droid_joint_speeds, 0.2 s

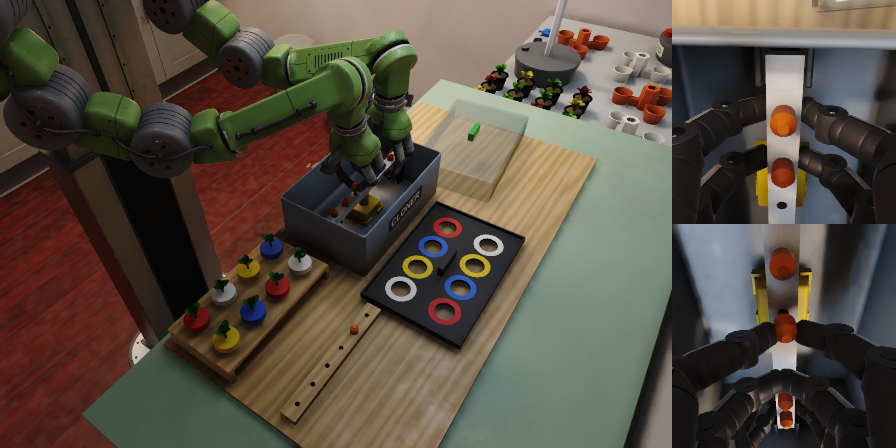R joints -42 9 40 61 148 126 1, 431 187 122, -3 26 -97, -100 0 3, 7, tips 18 -10 144, 18 13 145, -18 3 145, -18 -6 145. L joints 14 -29 71 64 130 134 -65, 431 288 88, 0 0 -100, 100 -1 0, 13, tips 18 14 145, 18 -15 146, -18 -15 145, -18 14 145. Torso joints 803. Base. Camera 857 -464 774, -43 56 -71, 82 58 -3

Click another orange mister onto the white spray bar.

[0.05, 0.10, -0.06, -0.12, 0.09, 0.03, -0.03, 1.00, 0.000, 0.000, 0.000, 0.000, 0.000, 0.000, 0.000, 0.000, 0.000, 0.000, 0.000, 0.000, 0.00, 0.01, 0.00, 0.00, 0.00, 0.00, 0.00, 1.00, 0.000, 0.000, 0.000, 0.000, 0.000, 0.000, 0.000, 0.000, 0.000, 0.000, 0.000, 0.000, 0.000, 0.000, 0.000, 0.00]
